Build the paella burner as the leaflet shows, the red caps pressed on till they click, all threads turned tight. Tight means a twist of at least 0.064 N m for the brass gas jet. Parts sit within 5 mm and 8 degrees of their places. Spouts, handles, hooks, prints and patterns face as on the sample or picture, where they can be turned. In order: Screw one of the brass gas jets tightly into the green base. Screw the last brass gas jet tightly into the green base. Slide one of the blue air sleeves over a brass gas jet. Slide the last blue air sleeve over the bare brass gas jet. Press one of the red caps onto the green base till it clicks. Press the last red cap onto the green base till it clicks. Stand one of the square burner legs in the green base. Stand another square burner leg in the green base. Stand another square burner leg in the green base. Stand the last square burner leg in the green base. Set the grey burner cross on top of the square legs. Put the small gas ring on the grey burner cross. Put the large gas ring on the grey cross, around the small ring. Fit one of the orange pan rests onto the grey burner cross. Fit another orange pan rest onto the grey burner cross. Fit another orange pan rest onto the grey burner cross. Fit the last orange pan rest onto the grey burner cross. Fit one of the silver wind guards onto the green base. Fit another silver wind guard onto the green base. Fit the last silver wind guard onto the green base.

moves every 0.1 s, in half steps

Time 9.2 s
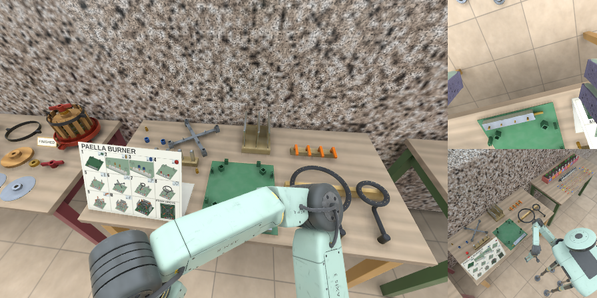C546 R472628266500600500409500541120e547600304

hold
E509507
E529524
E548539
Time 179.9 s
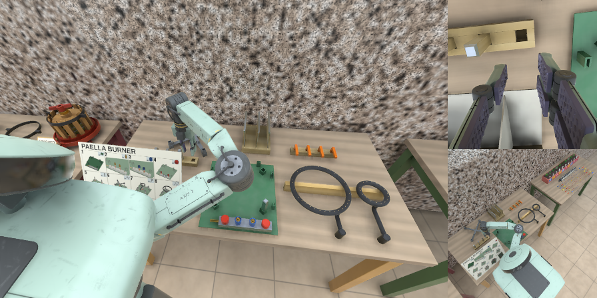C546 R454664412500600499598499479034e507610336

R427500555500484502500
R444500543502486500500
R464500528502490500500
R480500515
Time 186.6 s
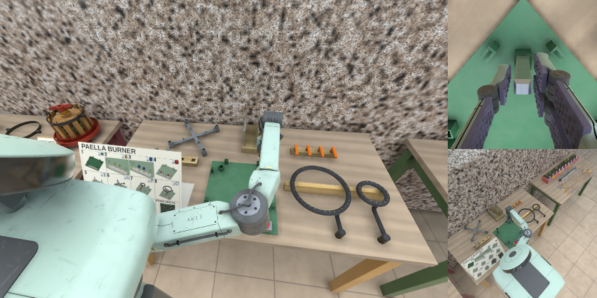C546 R543677398499600500562500421026e516623312

hold
R500494500
R500482500
R500466500
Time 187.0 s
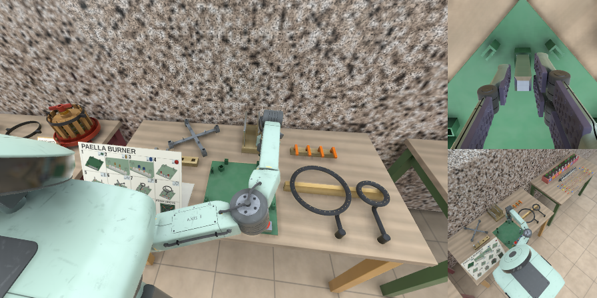C546 R543675398500600500562500421025e516622312

R500454500
R490452503500498500500
R477462505500494500500
R451478511500488500508
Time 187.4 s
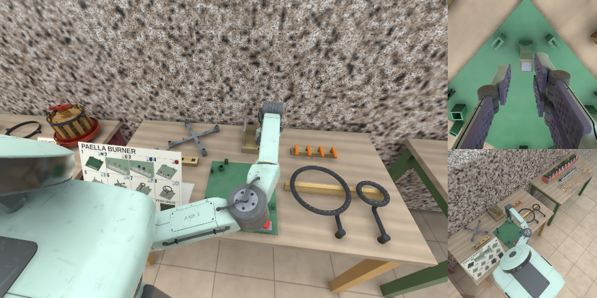C546 R540666399500600500563501422026e515617313

R423490515500484500500
R404498520500480500500
R396500521500480500500
R398500523500480502500
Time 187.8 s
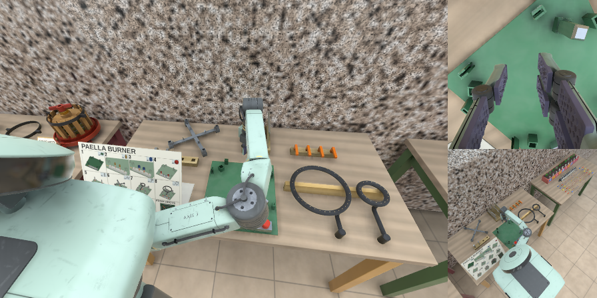C546 R522664402500600500573500432034e514615313

R398500523500480502500
R396500523500480502500
R394500521500480500500
R396500521500480500500
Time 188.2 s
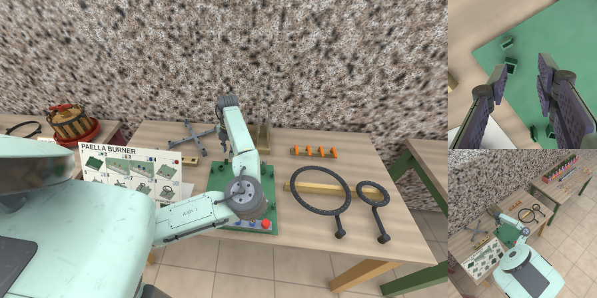C546 R500664407500600501582500443034e513614318

R398500521500480502500
R398500523500480502500
R398500523498480500500
R396500521498480500500
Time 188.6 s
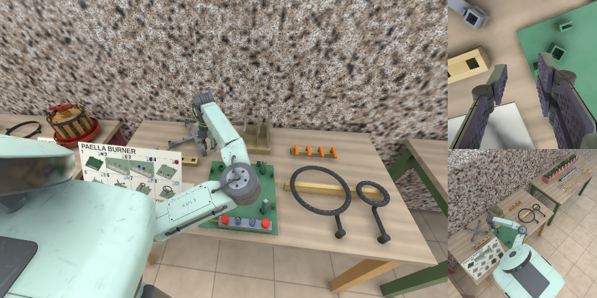C546 R478664412500600500590500456034e510612328

R396500521500480502500
R394500523500480502500e477502562
R398500523500480500500
R398500521500480500500
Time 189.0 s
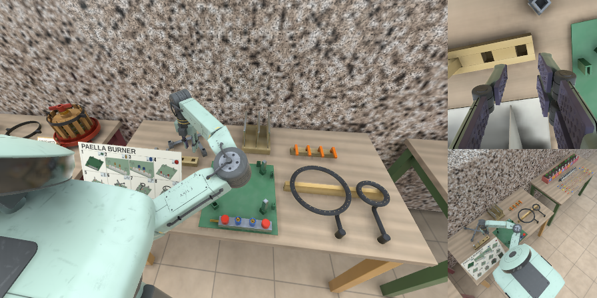C546 R456664417500600500595500470034e505611341

R394500521500480502500
R402500520500482502500
R414500519500484500500
R431500514502486500500
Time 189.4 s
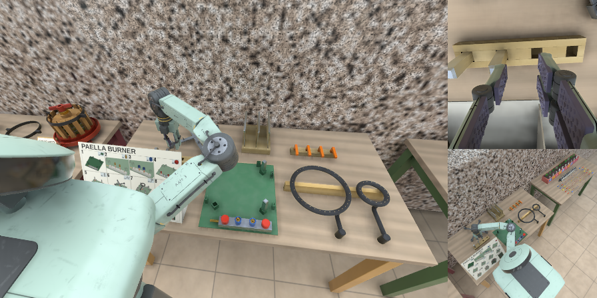C546 R435664421500600499599500483034e496610355

R453500511502490502500
R477498505
hold
R498500500500500500500
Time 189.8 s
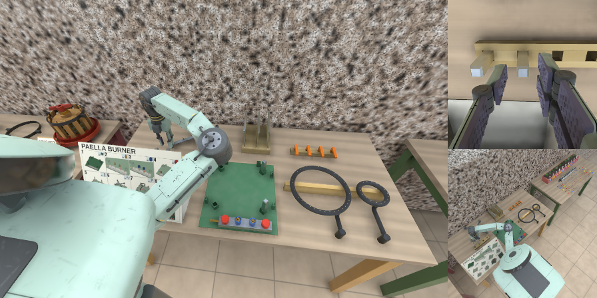C546 R428664422500600500599500487034e493609359

hold
hold
R501510492
R500524484
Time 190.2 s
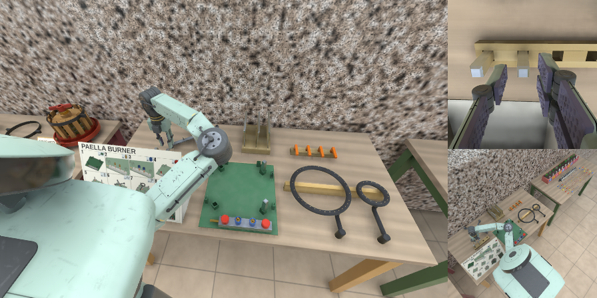C546 R428665422500600500599500487034e493610359

R500542486
R501552494
R502542500
R500524500500500500466
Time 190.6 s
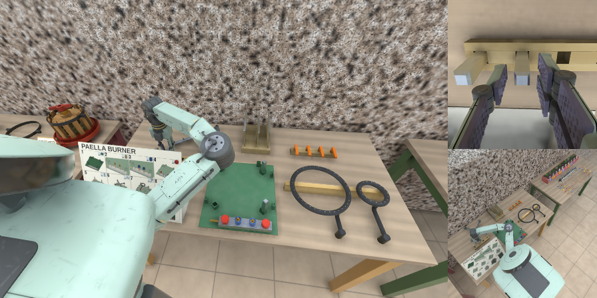C546 R428673420500600500599500487034e495613359

R500510500
R500506500
R500504500
hold
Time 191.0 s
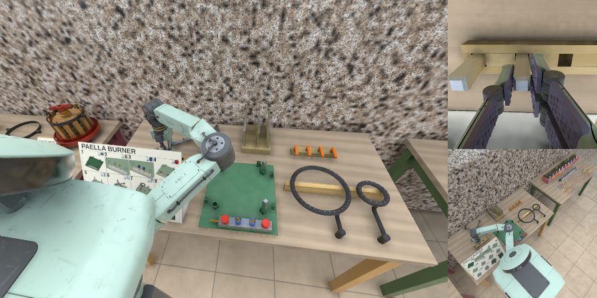C546 R428676420500600500599500487018e495614359

hold
hold
hold
R500488500
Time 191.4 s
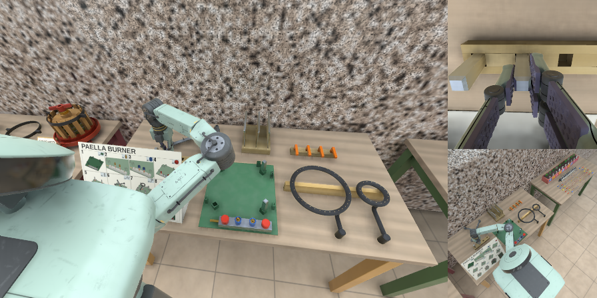C546 R428676420500600500599500487015e495614359

R500474500
R500458500
R502450498
R515456490498504500500
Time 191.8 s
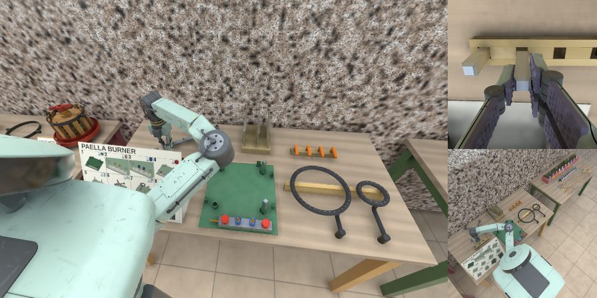C546 R428667419500600500599500487015e494611358

R531466479498510500500
R557482461500518500500e538498444
R579494448500522500500
R588500441500524500500
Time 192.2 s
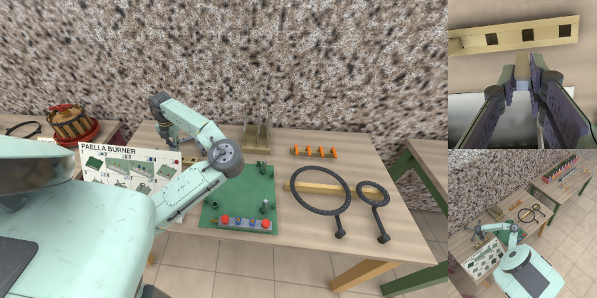C546 R442664411499600500597501474015e502609347

R590500438498524500500
R592500436498524500500
R590500438498524500500
R592500440498524498500
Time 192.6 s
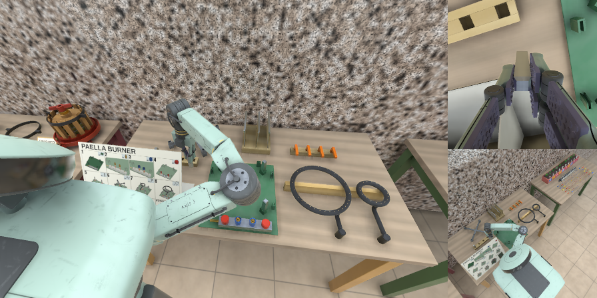C546 R461664397499600500590501457015e511610325

R592500440498524498500
R590500438500524500500
R591500434500526500500
R580500426498526500500
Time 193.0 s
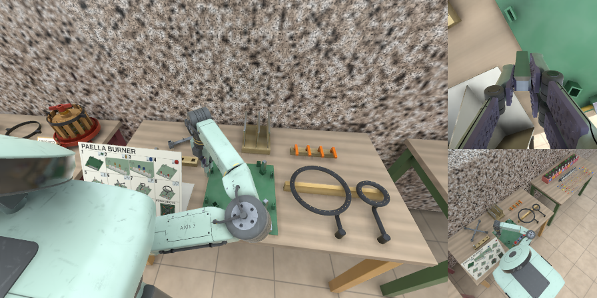C546 R480664384499600500581501441015e514612303

R565500418498526498500
R543500405500526498500e486512391
R520498398500524500500e479514394
R505500406498522500500
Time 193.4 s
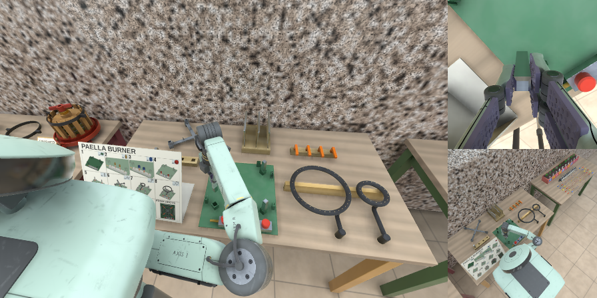C546 R488664366500600501570501429015e511615279

R499502421498518500500
R497508450498512500500
R498512474498508500500
R499510492
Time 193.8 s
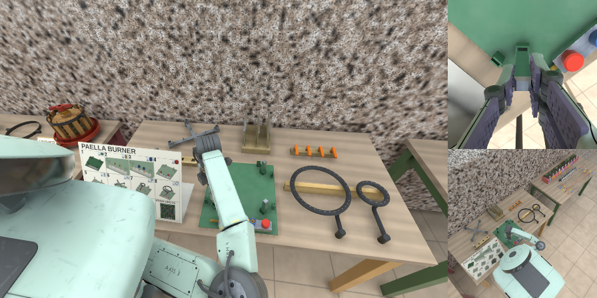C546 R488665354500600500562500422015e507616267

R500504498
hold
hold
R500510500
R500518500
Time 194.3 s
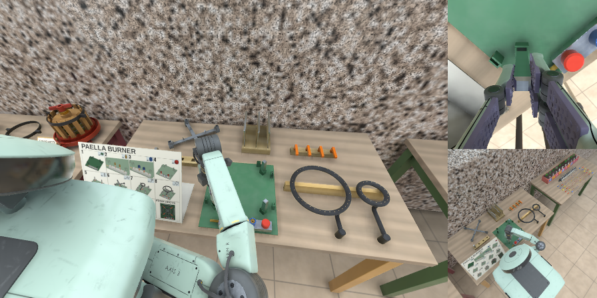C546 R488666354500600500562500422015e507617267

R500522500
R500522500500500498500
R500526500
R500528500
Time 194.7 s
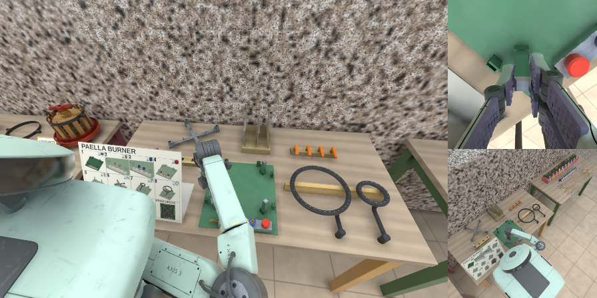C546 R488672354500600500562499422015e507619266

R500526502
R498520500
R500512500
hold
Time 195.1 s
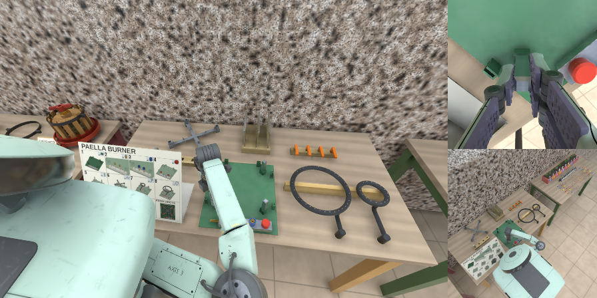C546 R488675354501600500562499422015e508620267

hold
R500506500500500500510
hold
hold
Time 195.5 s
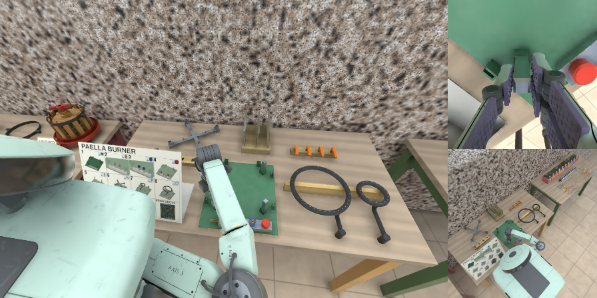C546 R488676354500600500562500422022e508621266

hold
R500492500
R500480500
R500466500
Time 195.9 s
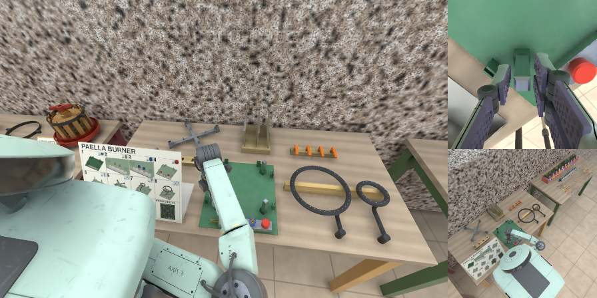C546 R488674354500600500562500422025e508620266

R500454500
R499454508498498500500
R498462527498494500500
R494478553500488500508
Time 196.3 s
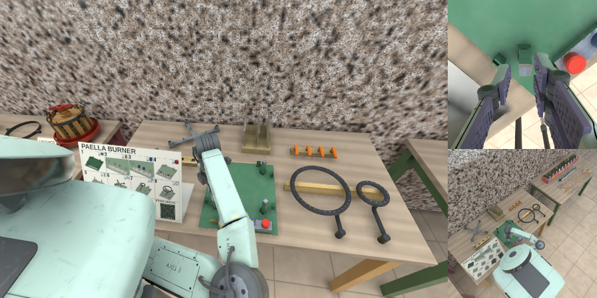C546 R487665356500600499564499423026e508615270

R492490582500482500500
R484498599500478500500
R473500607500478500500
R458500601500478500500
